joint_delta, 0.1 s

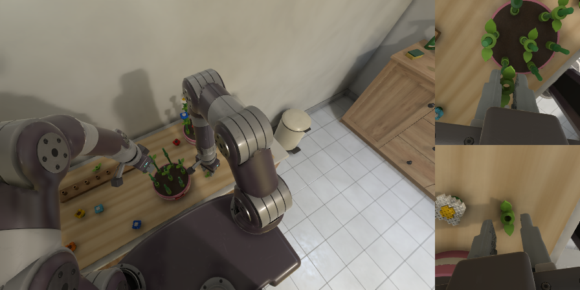R joints 0 39 45 100 1 -3 65, 340 -191 53, 0 0 -100, -92 -39 0, 32. L joints -22 11 42 98 17 22 -53, 396 27 225, 9 -15 -98, -87 -50 0, 18. Torso joints 821. Base. Camera 2 -36 882, 45 -27 -85, -51 -86 0

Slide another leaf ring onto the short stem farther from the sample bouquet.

R499511502489499498516500 L503502509500509490488482 B500500500
